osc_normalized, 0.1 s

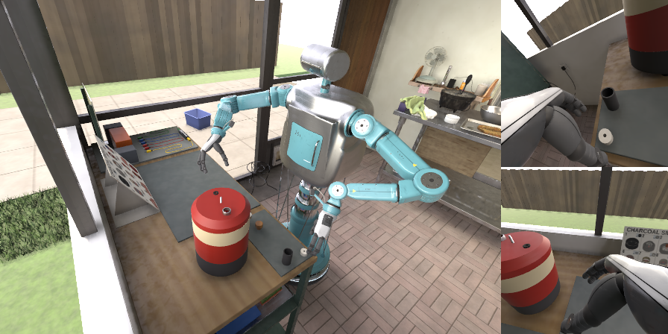R 569 -77 262, -1 60 -80, 98 -17 -14, 80, tips 15 -1 125, 21 94 125, 4 94 125. L 384 338 86, 12 -20 -97, -78 -63 3, 80, tips 15 1 125, 21 -94 125, 4 -94 126. Base. Camera 971 702 832, -50 -67 -55, -82 58 5

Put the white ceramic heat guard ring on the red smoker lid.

[-0.015, -0.032, -0.045, -0.015, -0.039, 0.111, -0.65, 0.000, 0.000, 0.000, 0.000, 0.000, 0.000, 0.000, 0.000, 0.000, -0.003, 0.001, -0.016, 0.009, 0.005, -0.004, -0.66, 0.000, 0.000, 0.000, 0.000, 0.000, 0.000, 0.000, 0.000, 0.000, 0.000, 0.000, 0.000]
